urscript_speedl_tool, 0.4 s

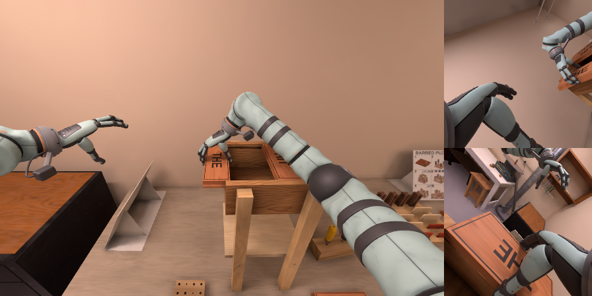R -21 331 479, 3 100 1, -100 3 -2, 75, tips 13 -10 103, 17 77 106, 3 77 105. L -292 226 413, 33 75 57, -41 66 -63, 81, tips 13 15 100, 18 -94 101, 3 -94 103. Base. Head -10 30. Camera 1605, 0 50 86, 100 0 0

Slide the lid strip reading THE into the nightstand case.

speedl(in_tool([0.000, -0.045, -0.001, 0.00, 0.00, 0.00]), a=5) # right
rq_move(64) # right
set_thumb([0.000, 0.000, 0.000]) # right
set_index([0.000, 0.000, 0.000]) # right
set_middle([0.000, 0.000, 0.000]) # right
speedl(in_tool([-0.002, 0.001, 0.000, 0.00, 0.00, 0.00]), a=5) # left
rq_move(0) # left
set_thumb([0.000, 0.000, 0.000]) # left
set_index([0.000, 0.000, 0.000]) # left
set_middle([0.000, 0.000, 0.000]) # left
set_base([0.000, 0.000, 0.000])
set_head([0.00, 0.00])
